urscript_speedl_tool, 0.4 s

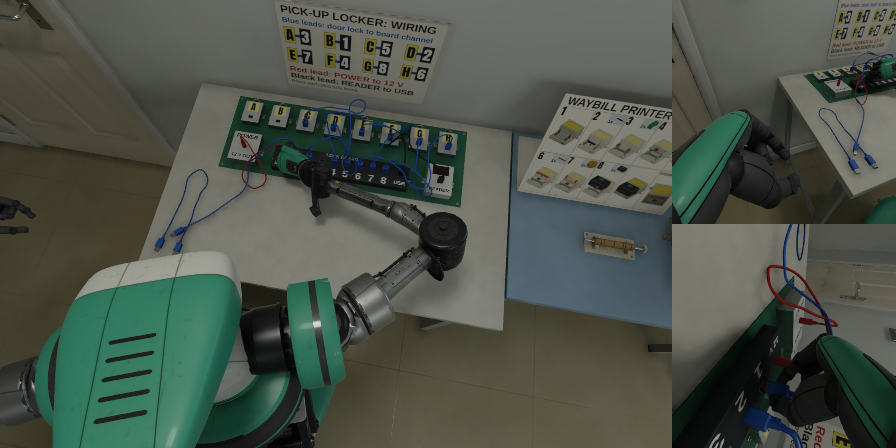R -117 1004 555, 11 62 78, -99 3 11, 3, tips 16 35 124, 16 60 126, 7 45 63, -10 43 56, -22 42 51. L -723 846 291, 60 79 -9, -21 5 -98, 9, tips 15 -29 124, 15 -64 126, 7 -43 74, -10 -40 66, -21 -39 59. Base. Camera 1061, 0 95 32, 100 0 0

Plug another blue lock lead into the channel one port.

speedl(in_tool([0.011, -0.011, 0.008, 0.02, -0.02, 0.11]), a=5) # right
rq_move(255) # right
set_thumb([0.003, 0.031, -0.019]) # right
set_index([0.008, -0.035, -0.025]) # right
set_middle([0.000, 0.000, 0.000]) # right
set_ring([0.000, 0.000, 0.000]) # right
set_little([0.000, 0.000, 0.000]) # right
speedl(in_tool([0.000, 0.000, 0.000, 0.00, 0.00, 0.00]), a=5) # left
rq_move(230) # left
set_thumb([0.000, 0.000, 0.000]) # left
set_index([0.000, 0.000, 0.000]) # left
set_middle([0.000, 0.000, 0.000]) # left
set_ring([0.000, 0.000, 0.000]) # left
set_little([0.000, 0.000, 0.000]) # left
set_base([0.000, 0.000, 0.000])
